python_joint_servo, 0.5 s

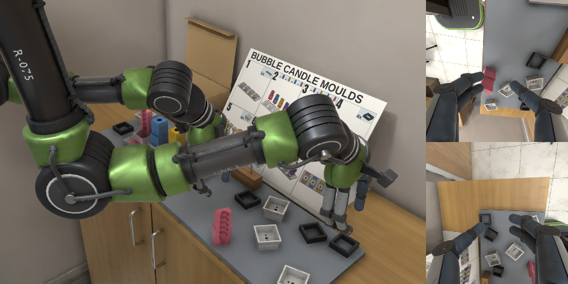R joints 46 2 106 27 -65 132, 459 -548 174, 16 -20 -97, -98 5 -18, 41, tips 0 -30 145, 12 29 147, -12 28 146. L joints -59 21 77 -27 -66 -117, 406 -278 133, -3 -22 -97, 100 -9 -1, 44, tips 0 31 145, 12 -30 147, -12 -30 146. Torso joints 837. Base. Camera -136 -716 678, 65 54 -54, 65 -76 3
right.servo_j([0.797, 0.035, 1.858, 0.475, -1.126, 2.306])
right.gripper.move(0.041)
right.move_thumb(0.000, -0.030, 0.145)
right.move_index(0.012, 0.029, 0.147)
right.move_middle(-0.012, 0.028, 0.146)
left.servo_j([-1.037, 0.359, 1.352, -0.470, -1.153, -2.046])
left.gripper.move(0.044)
left.move_thumb(0.000, 0.031, 0.145)
left.move_index(0.012, -0.030, 0.147)
left.move_middle(-0.012, -0.030, 0.146)
torso.move(0.837)
base.move(0.000, 0.000, 0.000)

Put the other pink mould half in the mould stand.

right.servo_j([0.796, 0.034, 1.860, 0.474, -1.126, 2.308])
right.move_thumb(0.000, -0.029, 0.145)
right.move_index(0.012, 0.028, 0.146)
left.servo_j([-1.065, 0.430, 1.242, -0.223, -0.983, -2.490])
